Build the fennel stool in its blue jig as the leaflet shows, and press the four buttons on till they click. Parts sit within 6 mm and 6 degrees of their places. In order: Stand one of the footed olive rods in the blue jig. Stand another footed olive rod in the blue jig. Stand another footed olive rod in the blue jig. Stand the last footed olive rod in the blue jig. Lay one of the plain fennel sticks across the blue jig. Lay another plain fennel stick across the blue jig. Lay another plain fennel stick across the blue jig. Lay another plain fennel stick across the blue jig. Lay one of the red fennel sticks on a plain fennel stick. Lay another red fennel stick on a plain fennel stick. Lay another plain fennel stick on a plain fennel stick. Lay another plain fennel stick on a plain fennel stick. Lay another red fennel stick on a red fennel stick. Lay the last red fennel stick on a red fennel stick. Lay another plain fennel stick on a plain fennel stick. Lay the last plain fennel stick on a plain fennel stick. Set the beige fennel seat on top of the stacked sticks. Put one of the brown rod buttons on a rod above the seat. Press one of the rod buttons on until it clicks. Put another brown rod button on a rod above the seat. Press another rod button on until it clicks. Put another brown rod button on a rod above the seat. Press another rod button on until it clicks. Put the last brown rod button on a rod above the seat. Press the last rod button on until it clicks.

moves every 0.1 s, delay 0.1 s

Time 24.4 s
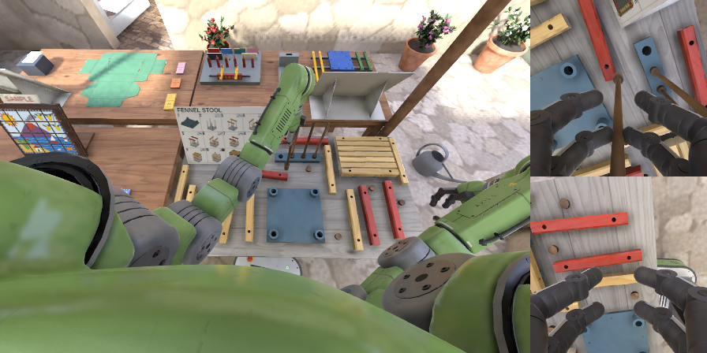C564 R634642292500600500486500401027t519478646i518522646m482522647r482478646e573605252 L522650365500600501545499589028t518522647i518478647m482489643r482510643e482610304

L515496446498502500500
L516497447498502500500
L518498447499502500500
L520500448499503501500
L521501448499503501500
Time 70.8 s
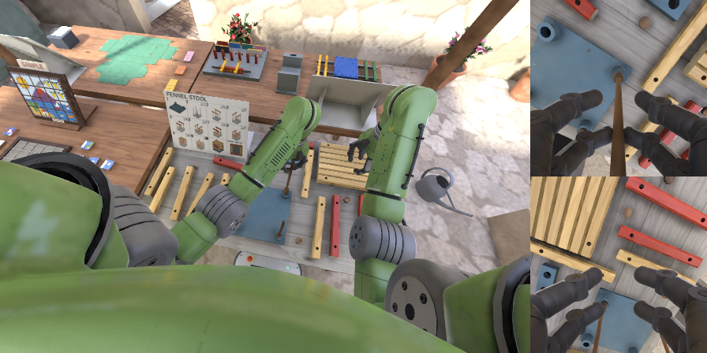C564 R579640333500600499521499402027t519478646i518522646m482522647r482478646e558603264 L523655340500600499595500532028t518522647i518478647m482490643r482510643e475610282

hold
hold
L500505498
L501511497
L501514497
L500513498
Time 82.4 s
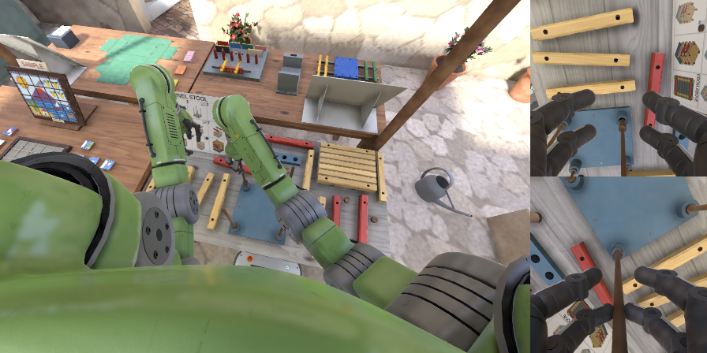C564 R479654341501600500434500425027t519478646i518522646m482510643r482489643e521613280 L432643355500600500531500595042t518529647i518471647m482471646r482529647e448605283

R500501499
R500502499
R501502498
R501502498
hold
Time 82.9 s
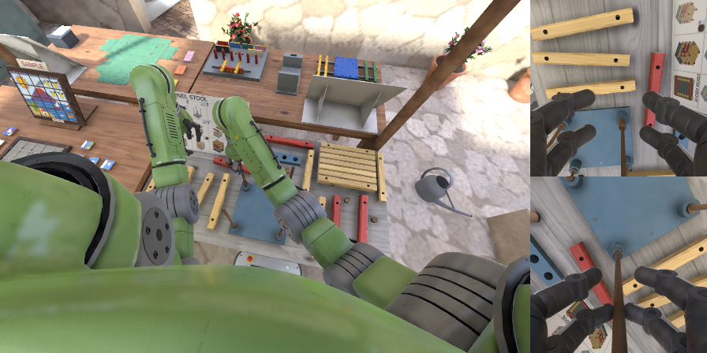C564 R479655341501600500434500425027t519478646i518522646m482510643r482489643e521613280 L432643355500600500531500595042t518529647i518471647m482471646r482529647e448605283

R501500499
hold
hold
R502505499
R503511499
R503514500
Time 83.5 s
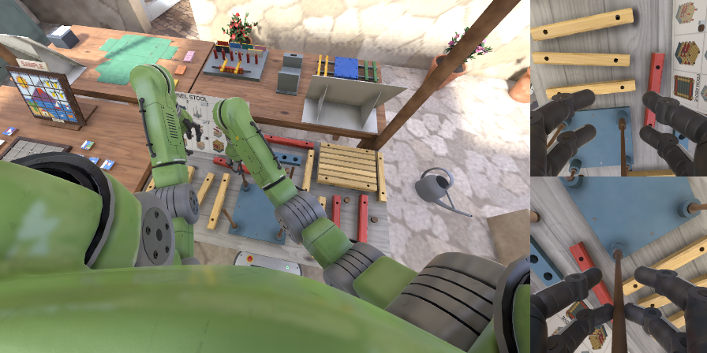C564 R479656341501600500434500425027t519478646i518522646m482510643r482489643e521614280 L432643355500600500531500595042t518529647i518471647m482471646r482529647e448605283

R502513500
R501510499
R501507499
hold
hold
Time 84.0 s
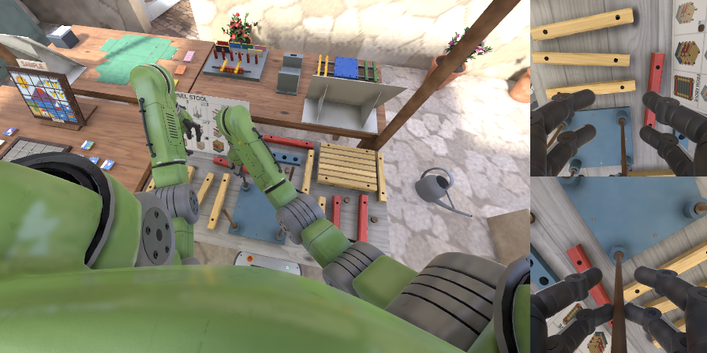C564 R480662342501600499434500425027t519478646i518522646m482510643r482489643e522617279 L432643355500600500531500595042t518529647i518471647m482471646r482529647e448605283

hold
Rm500504499r500496499
Rm500508498r500492498
hold
Rm500509499r500491499
Rm500511503r500490503
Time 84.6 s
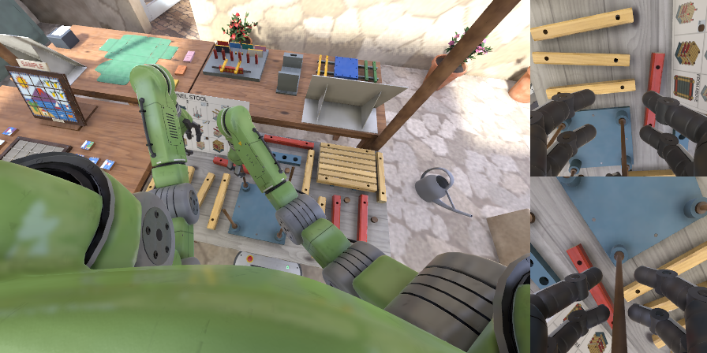C564 R480663342501600500434500425027t519478646i518522646m482517641r482482641e522617279 L432643355500600500531500595042t518529647i518471647m482471646r482529647e448605283

Rm500507504r500495504
Rm500502503r500499503
Rm500500503r500500503
hold
Rm500500501
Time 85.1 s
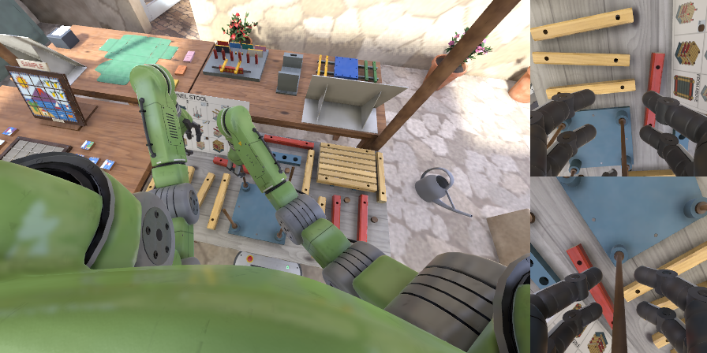C564 R480663342501600500434500425027t519478646i518522646m482525646r482475646e522617279 L432643355500600500531500595042t518529647i518471647m482471646r482529647e448605283

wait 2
R501486498t500493500i500507500m500504500r500496500
R501471498
R501460499
R503459499500499500500
R511469502500496500500
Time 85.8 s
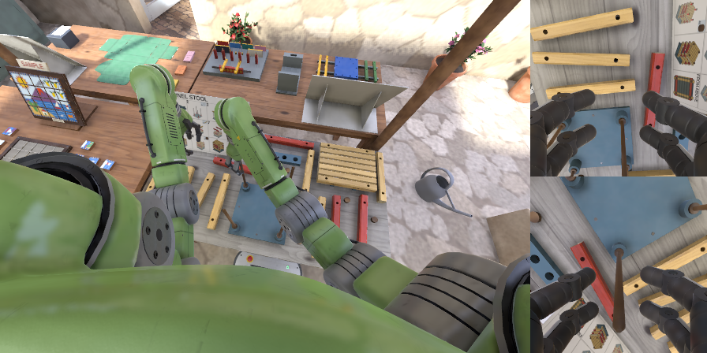C564 R480653342500600500434500425040t519472646i518528646m482528647r482472647e521613280 L432643355500600500531500595042t518529647i518471647m482471646r482529647e448605283

R522483507500491500500
R536493513500484500500
R546497516500479500500
R550500517500475499500
R548501517500474499500
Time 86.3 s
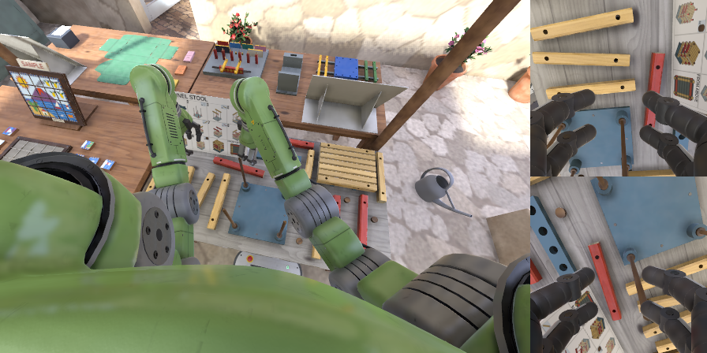C564 R491644346500600501448500415041t519471646i518529646m482529647r482471647e528607282 L432643355500600500531500595042t518529647i518471647m482471646r482529647e449605284

R543505517500473499500
R540509517501473500500
R538514514501473500500
R537518510501473500500
R536520506501473499500
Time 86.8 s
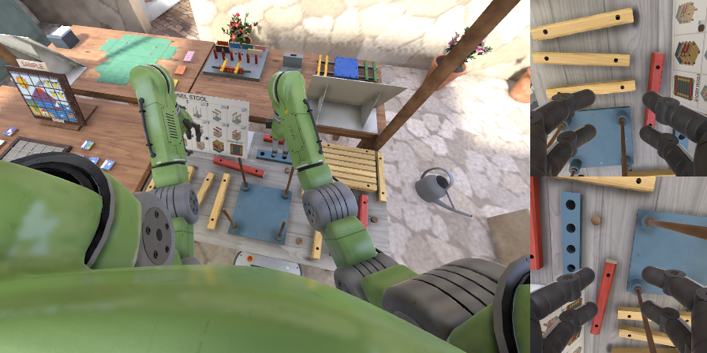C564 R516648356500600501498501400041t519471646i518529646m482529647r482471647e537606284 L431643355500600500531500595042t518529647i518471647m482471646r482529647e448605283

R536520504501474499500
R536520502501474500500
R535521501500473500500e514497495 Le500501501
R534523500500473500500e513498496
R533525500501474500500e513504497
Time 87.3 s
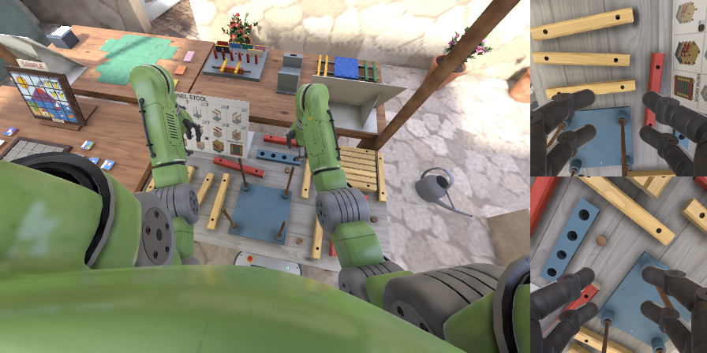C564 R534660359499600500546501411041t519471646i518529646m482529647r482471647e545609283 L431643355500600500531500595042t518529647i518471647m482471646r482529647e448606283

R531531499501474500500e512510497
R528533501501473499500
R524540500501473499500
R519544500501474500500
R513547499501475500500
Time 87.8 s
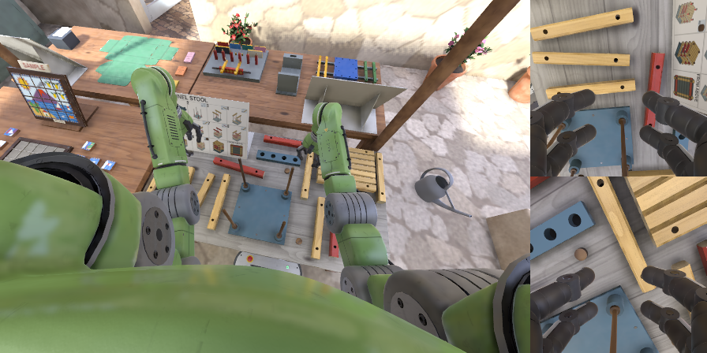C564 R549678360500600500582501443041t519471646i518529646m482529647r482471647e550613282 L431644355500600500531500595042t518529647i518471647m482471646r482529647e448606283

R509547499501477500500
R505540499501482500500
R502528499501489500500
R500514499502495500500
R500504499
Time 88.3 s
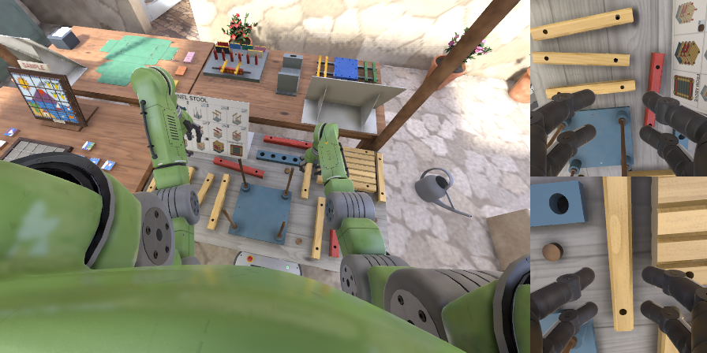C564 R553699360499600500597501475041t519471646i518529646m482529647r482471647e552618285 L431644355500600500531500595042t518529647i518471647m482471646r482529647e448606283

hold
R500499499500500500500
hold
hold
hold
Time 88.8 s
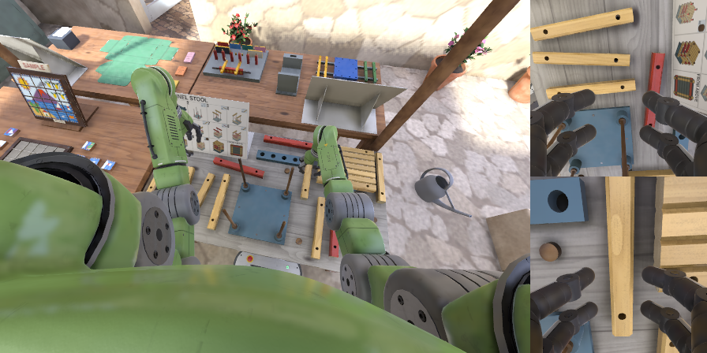C564 R553701360499600501597501478041t519471646i518529646m482529647r482471647e552618285 L431644355500600500531500595042t518529647i518471647m482471646r482529647e448606283

hold
R496503485
R491508470500500499500
R490517459
R493523457
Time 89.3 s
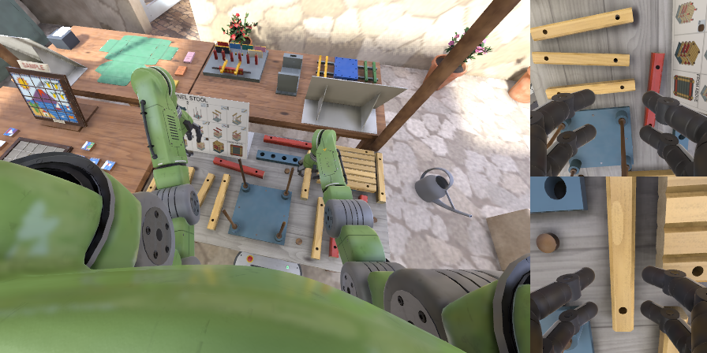C564 R551703354500600501597501478041t519471646i518529646m482529647r482471647e551621278 L431644354500600500531500595042t518529647i518471647m482471646r482529647e448606283

R497526466
R500525479
R501522491
R500521497
R500519500
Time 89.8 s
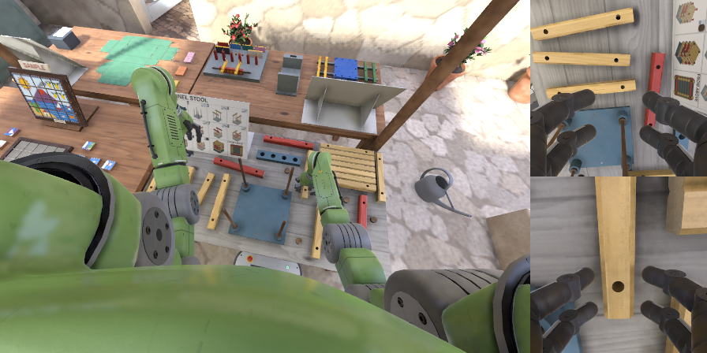C564 R550715340500600500597500478041t519471646i518529646m482529647r482471647e551628267 L431644355500600500531500595042t518529647i518471647m482471646r482529647e448606284

R500516499
R500509498
hold
hold
hold
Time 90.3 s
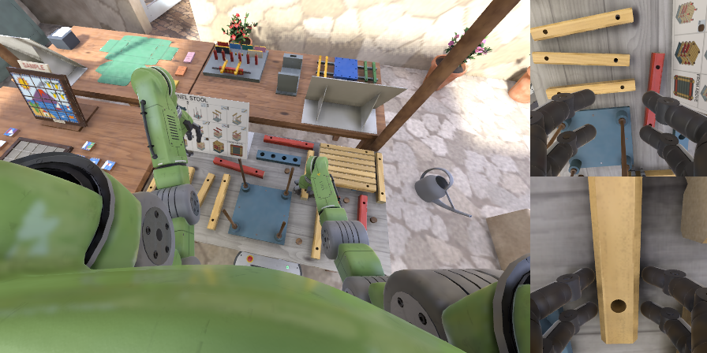C564 R550722340500600500597500478041t519471646i518529646m482529647r482471647e551629269 L431644355500600500531500595042t518529647i518471647m482471646r482529647e448606283

hold
hold
R501500500
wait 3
Rt500504500i500496500m500495500r500505500
hold
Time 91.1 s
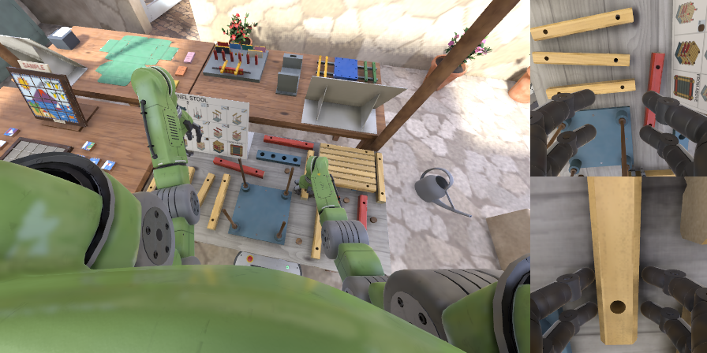C564 R550722340500600500597500478041t519471646i518529646m482529647r482471647e551629269 L431644355500600500531500595042t518529647i518471647m482471646r482529647e448606284

Rt500504500i500496500m500495500r500505500
Rt500504500i500496500m500495500r500505500
Rt500504500i500496500m500495500r500505500
Rt500499500i500496500m500500499r500500499
Rt500506498i500491497m500489496r500511496
Rt500519493i500473489m500471488r500529488
Rt500531485i500460477m500458477r500543476
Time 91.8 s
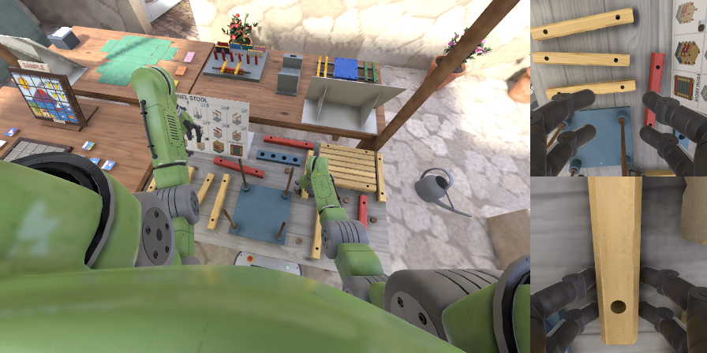C564 R550722340500600500597500478031t519476646i518523646m482523646r482476646e551629269 L431644355500600500531500595042t518529647i518471647m482471646r482529647e448606284

Rt500532484i500457475m500456474r500545473
Rm500456474
Rr500544474
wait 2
R499499493
R496499483
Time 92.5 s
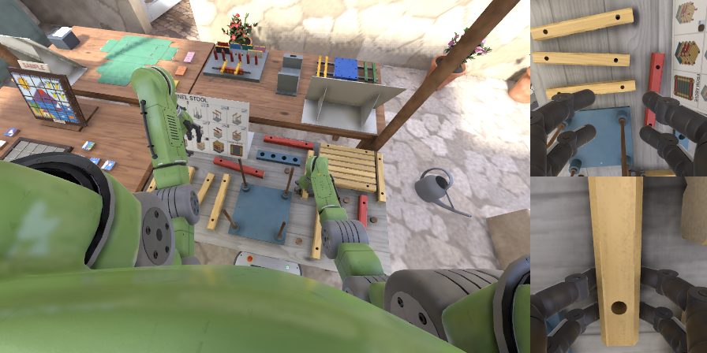C564 R550722340500600500597500478027t519479645i518522646m482522646r482479646e551629269 L431644355500600500531500595042t518529647i518471647m482471646r482529647e448606283

R494500474
R494500470
R494499471
R494499474
R496500482
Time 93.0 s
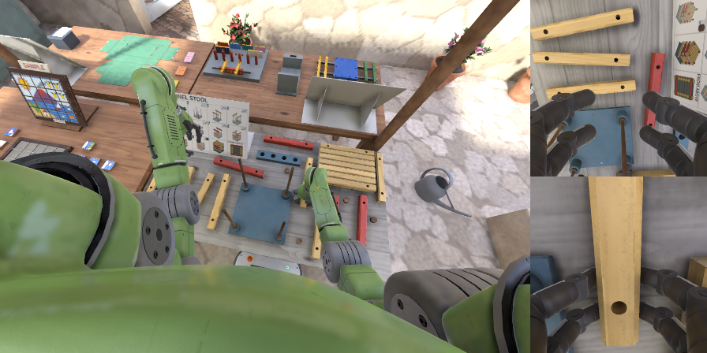C564 R547722327500600501597500478027t519479645i518522646m482522646r482479646e550631256 L431644355500600500531500595042t518529647i518471647m482471646r482529647e448606284

R499500491
hold
hold
hold
Rt500516493i500476490m500475490r500525490
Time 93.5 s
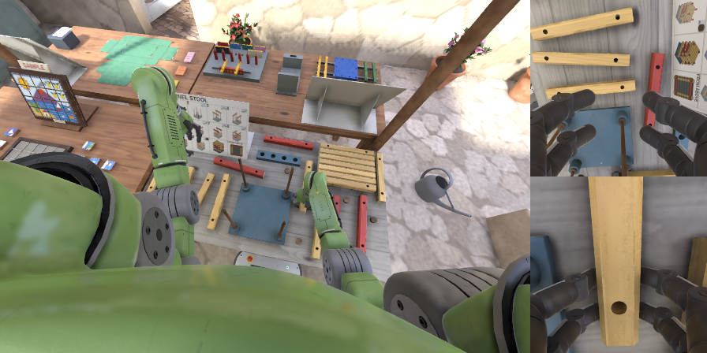C564 R546722324500600500597500478027t519479645i518522646m482522646r482479646e550632252 L431644355500600500531500595042t518529647i518471647m482471646r482529647e448606284

Rt500500501i500499500m500499500r500501500
Rt500499500i500501500m500501500r500499500
Rt500499500i500501500m500501500r500499500
Rt500499500i500501500m500501500r500499500
Rt500498500i500502500m500502500r500498500
Rt500497500i500503500m500503500r500497500
hold
Rt500498500i500502500m500502500r500497500
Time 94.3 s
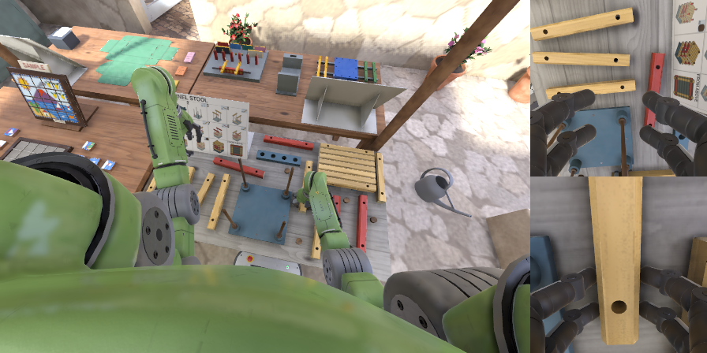C564 R546722324500600500597500478035t519474646i518526646m482526646r482475646e550632252 L431644355500600500531500595042t518529647i518471647m482471646r482529647e448606284

Rm500502500
Rt500499500i500501500
Rt500499500r500499500
R500495499
R500487499t500499500i500501500
R502479502
R506472507
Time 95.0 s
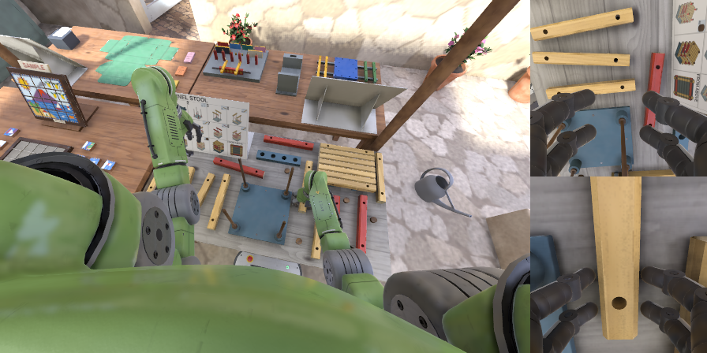C564 R546720324500600501597500478040t519472646i518528646m482529646r482471647e550631251 L431644355500600500531500595042t518529647i518471647m482471646r482529647e448606284

R511469520
R513472535
R510476540
R503481534
R499488521
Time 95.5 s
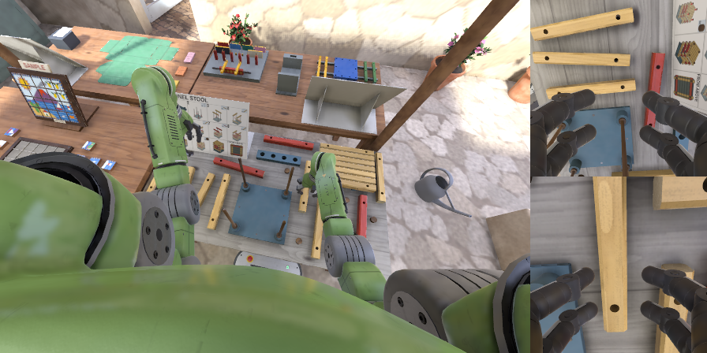C564 R550706337500600501597501478041t519471646i518529646m482529646r482471647e551627261 L431644355500600500531500595042t518529647i518471647m482471646r482529647e448606284

R499493509
hold
hold
hold
R500513499
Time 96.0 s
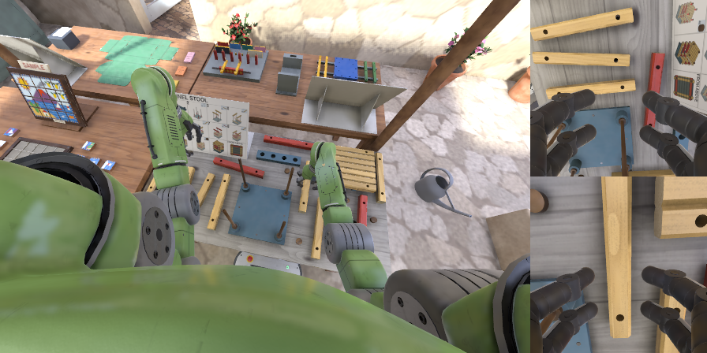C564 R550702343500600500597500478041t519471646i518529646m482529646r482471647e551625266 L431644355500600500531500595042t518529647i518471647m482471646r482529647e448606284

R500526499
R500536498
R500538498500500500500
R500532498
R501522498
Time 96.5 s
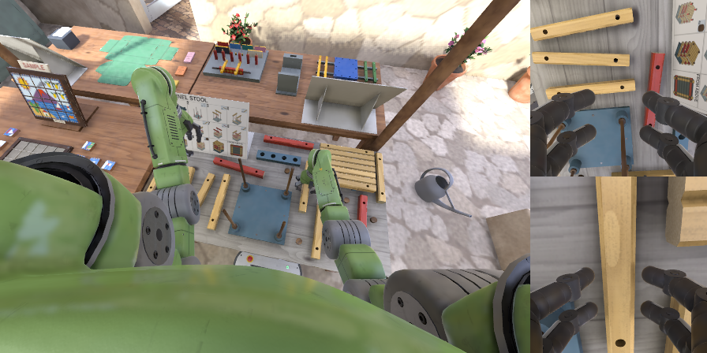C564 R550714342500600500597500478041t519471646i518529646m482529646r482471647e551628269 L431644355500600500531500595042t518529647i518471647m482471646r482529647e448606283

R500511498
hold
R500500499
hold
Rt500502500i500498500m500498500r500503500
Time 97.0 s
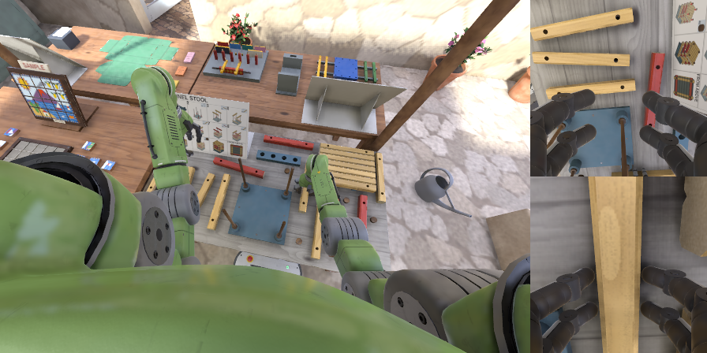C564 R550722342500600500597500478041t519471646i518529646m482529646r482471647e551629271 L431644355500600500531500595042t518529647i518471647m482471646r482529647e448606284

Rt500504500i500496500m500495500r500505500
Rt500504500
Rt500504500i500496500m500495500r500505500
Rt500504500i500496500m500496500r500505500
Rt500504500i500496500m500501500r500501500
Rt500505499i500493499m500492498r500508498
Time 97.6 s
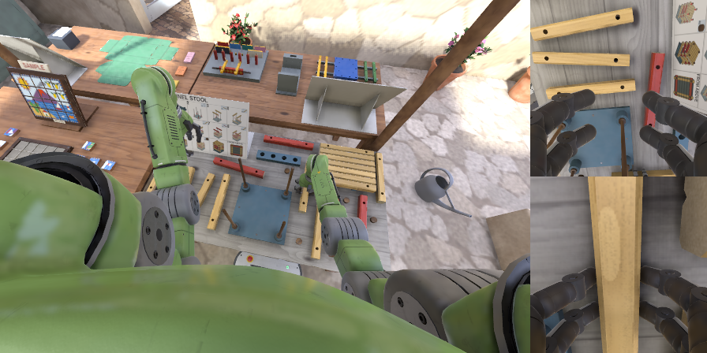C564 R550722342500600500597500478031t519477647i518524647m482524647r482477647e551629271 L431644355500600500531500595042t518529647i518471647m482471646r482529647e448606284

Rt500517493i500475490m500473489r500526489
Rt500528486i500460478m500458477r500541477
Rt500531484i500456474m500455474r500545473
Rr500544474
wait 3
R501497499
R501490499
R501480499500501500500
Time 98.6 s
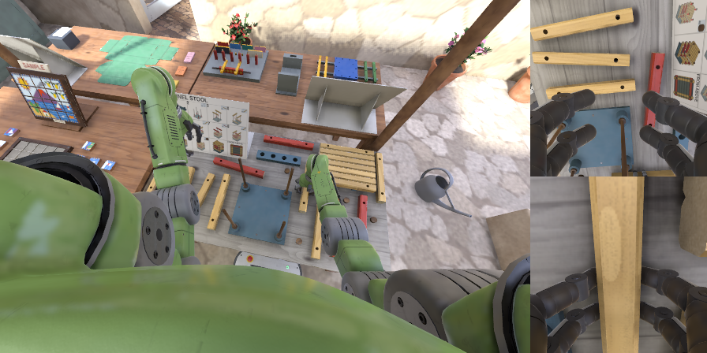C564 R550722342500600500597500478027t519479645i518522646m482522646r482479646e551629271 L431644355500600500531500595042t518529647i518471647m482471646r482529647e448606283

R501465500500504500500
R503454500500507500500
R506449501500514500500
R509451502499521500500
R512456504499524500500
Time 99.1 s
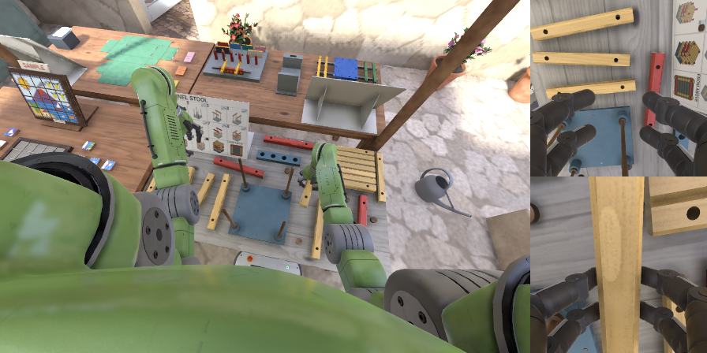C564 R552701343500600501593500463027t519479645i518522646m482522646r482479646e551626266 L431644355500600500531500595042t518529647i518471647m482471646r482529647e448606284

R514461506499524500500
R516465507499525500500
R518468507499525500500
R519469507500524500500
R518470508500524500500
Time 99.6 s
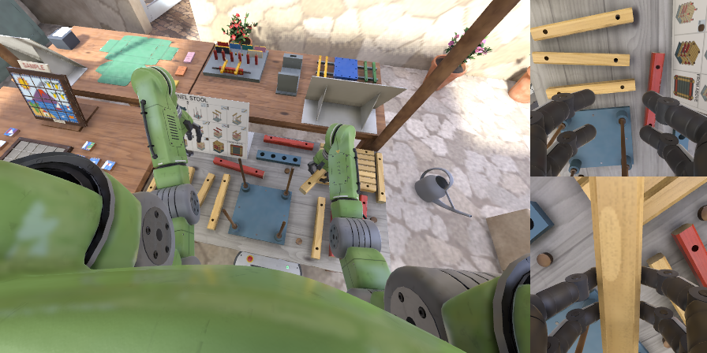C564 R560682346499600500568501427027t519479645i518522646m482522646r482479646e553621268 L431644355500600500531500595042t518529647i518471647m482471646r482529647e448606283

R516469509499525500500
R514469510499525500500
R510468510500524500500
R507467510500524500500
R501464509500524500500
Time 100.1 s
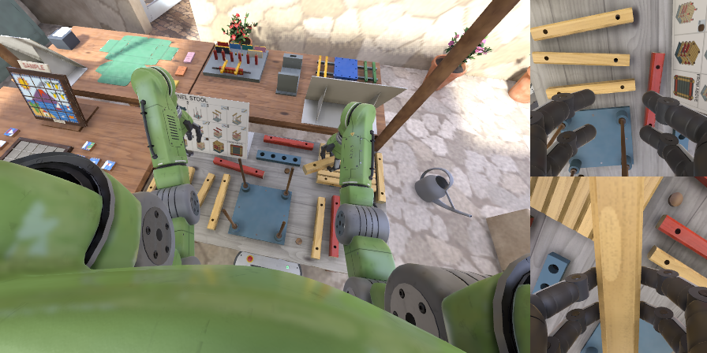C564 R566668351499600500534501406027t519479645i518522646m482522646r482479646e556615275 L431644355500600500531500595042t518529647i518471647m482471646r482529647e448606283

R494462506499523500500
R488460503499523499500
R485459501500523499500
R485464500500518500500
R488472500500513501500
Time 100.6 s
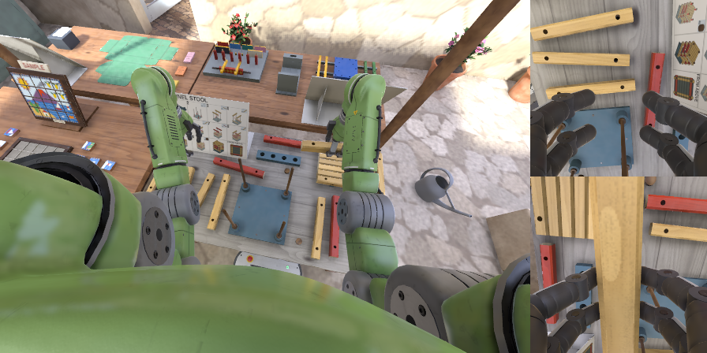C564 R562646354500600501487501401027t519479645i518522646m482522646r482479646e555606280 L431644355500600500531500595042t518529647i518471647m482471646r482529647e448606283

R494484500
R499494499499502500500
hold
hold
Re499495498
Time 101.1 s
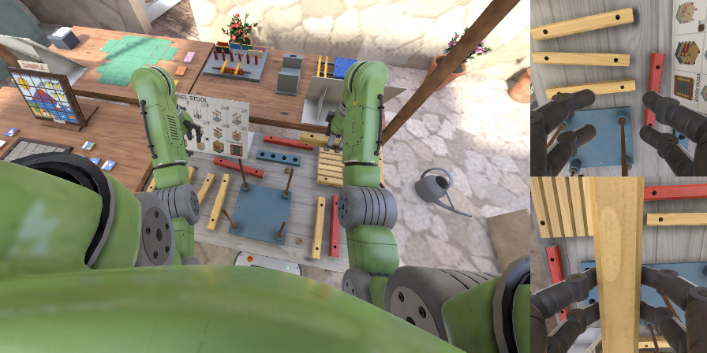C564 R560641355500600500479500402027t519479645i518522646m482522646r482479646e554602281 L431644355500600500531500595042t518529647i518471647m482471646r482529647e448606283

hold
B499502500
B495510500
B490521500
B485533500
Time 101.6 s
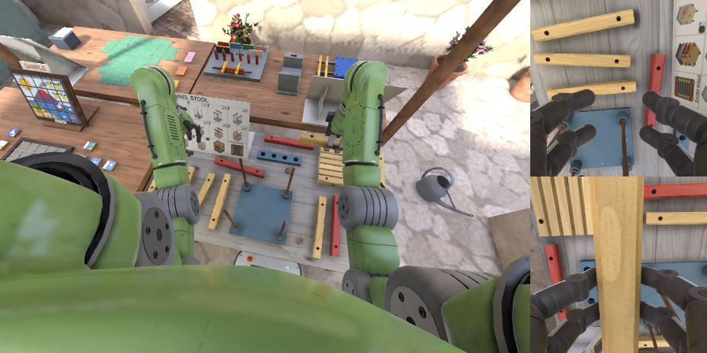C564 R559641354499600500479499402027t519479645i518522646m482522646r482479646e553601281 L431644354500600500531500595042t518529647i518471647m482471646r482529647e447606283

B480542500
R492497498 B476550500
B474555500
B473558500
B473557500
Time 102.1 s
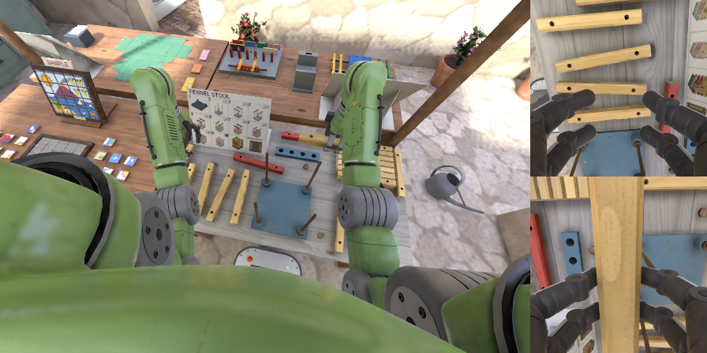C564 R560640354500600500479500402027t519479645i518522646m482522646r482479646e558601282 L431644355500600500531500595042t518529647i518471647m482471646r482529647e451606284

B474555500
B477550499
B480543499
B484534500
B488524501
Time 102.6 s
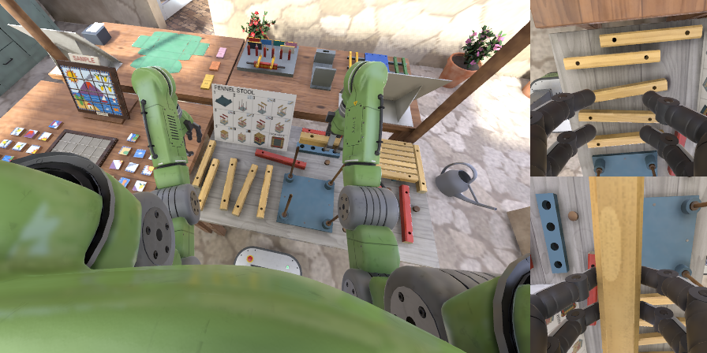C564 R561641355500600500479500402027t519479645i518522646m482522646r482479646e558601282 L432644355501600500531500595042t518529647i518471647m482471646r482529647e452606284

B494513500
hold
hold
hold
hold
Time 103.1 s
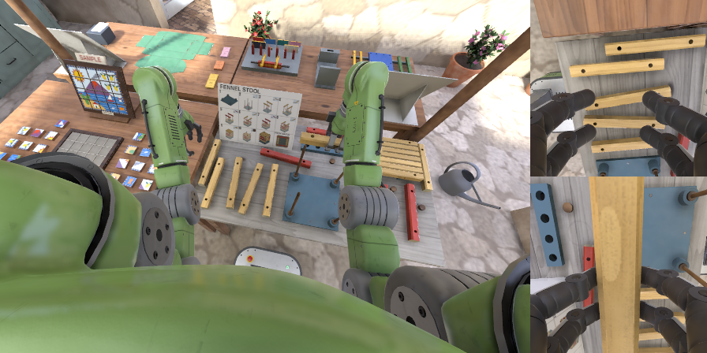C564 R560641355499600500479500402027t519479645i518522646m482522646r482479646e554601281 L432644355500600500531500595042t518529647i518471647m482471646r482529647e448606283

hold
hold
hold
hold
hold
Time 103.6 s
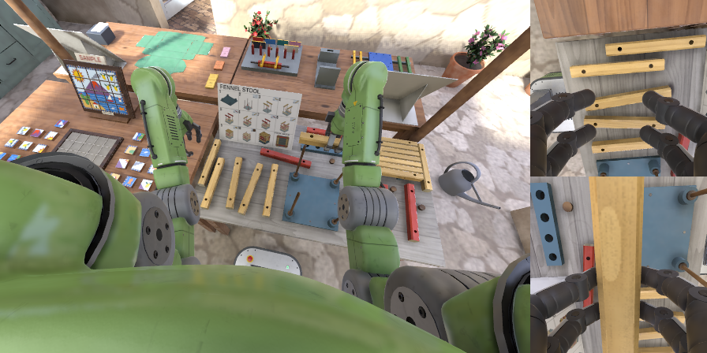C564 R560640355500600500479500402027t519479645i518522646m482522646r482479646e555601281 L432644355500600500531500595042t518529647i518471647m482471646r482529647e449606283

hold
R499500499
R496501500
R495502500e498499502
R495501500500499500500e498497502
